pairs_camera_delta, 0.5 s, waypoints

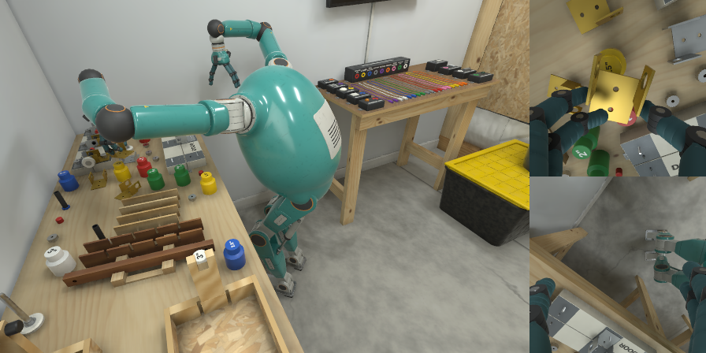R -198 -451 1331, 7 82 57, 91 18 -37, 126, tips 0 -75 146, 12 74 147, -12 74 147. L -529 -110 1004, 7 82 57, 12 -57 81, 37, tips 0 28 145, 12 -34 147, -12 -17 144. Base. Camera 1443, -7 -82 -57

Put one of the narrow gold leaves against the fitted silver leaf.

L: position x=+32 y=-32 z=+44 rotation rx=+2.9 ry=+32.0 rz=+22.3 grip=-15 thumb thumb_x=+0 thumb_y=-13 thumb_z=-4 index index_x=+0 index_y=+21 index_z=-5 middle middle_x=+0 middle_y=+0 middle_z=+0 | base forward=+0 left=+0 turn_left=+0.0
